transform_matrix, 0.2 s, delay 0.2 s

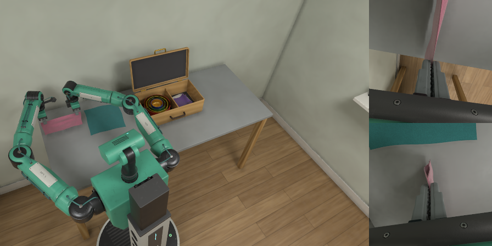R 736 4 930, 0 0 -100, -99 14 0, 3. L 762 195 930, -1 0 -100, -99 13 1, 2. Base. Camera -577 311 2293, 48 -46 -75, -60 -79 11
right matrix: -0.142 -0.990 0.000 0.736 -0.990 0.142 0.004 0.004 -0.004 0.001 -1.000 0.930; gripper: 0.003
left matrix: -0.134 -0.991 -0.008 0.762 -0.991 0.134 -0.002 0.195 0.003 0.007 -1.000 0.930; gripper: 0.002
base: 0.000 0.000 0.000

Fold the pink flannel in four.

right matrix: -0.142 -0.990 0.000 0.735 -0.990 0.142 0.004 0.004 -0.004 0.000 -1.000 0.930
left matrix: -0.134 -0.991 -0.007 0.762 -0.991 0.134 -0.001 0.195 0.002 0.007 -1.000 0.930; gripper: 0.003
